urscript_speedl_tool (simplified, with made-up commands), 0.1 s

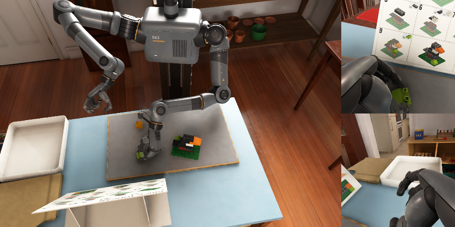R -349 868 665, 13 74 -66, -98 0 -20, 26, tips 18 17 108, 27 75 109, 6 44 75, -13 40 66. L -163 998 516, -65 71 -28, -50 -11 86, 14, tips 16 -24 123, 25 -66 125, 6 -44 70, -13 -40 62. Base. Camera 1029, -2 80 60, 100 3 0

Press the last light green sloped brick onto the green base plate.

right: speedl(in_tool([0.000, 0.000, 0.000, 0.00, 0.00, 0.00]), a=5)
right: rq_move(185)
right: set_thumb([0.000, 0.000, 0.000])
right: set_index([0.000, 0.000, 0.000])
right: set_middle([0.000, 0.000, 0.000])
right: set_ring([0.000, 0.000, 0.000])
left: speedl(in_tool([0.022, -0.001, -0.035, 0.00, 0.00, 0.00]), a=5)
left: rq_move(255)
left: set_thumb([0.000, 0.000, 0.000])
left: set_index([0.000, 0.000, 0.000])
left: set_middle([0.000, 0.000, 0.000])
left: set_ring([0.000, 0.000, 0.000])
set_base([0.000, 0.000, 0.00])
